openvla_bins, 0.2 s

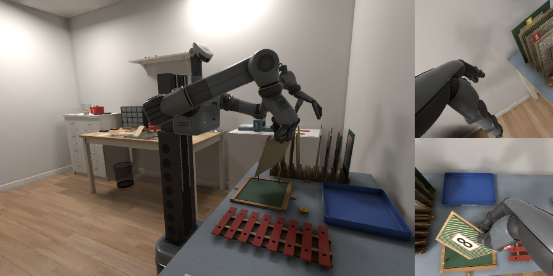R 224 -10 661, 1 69 72, 55 60 -58, 0, tips 16 40 123, 24 55 125, 6 55 124, -13 42 57. L 507 -111 1096, 3 98 19, -89 -6 46, 96, tips 17 13 122, 29 -106 123, 6 -107 125, -18 -107 121. Base. Camera 348, -3 -98 -19

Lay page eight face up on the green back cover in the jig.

113 140 121 150 144 139 1 128 128 128 128 128 128 128 128 128 128 128 128 128 128 128 128 128 128 255 128 128 128 128 128 128 128 128 128 128 128 128 128 128 128
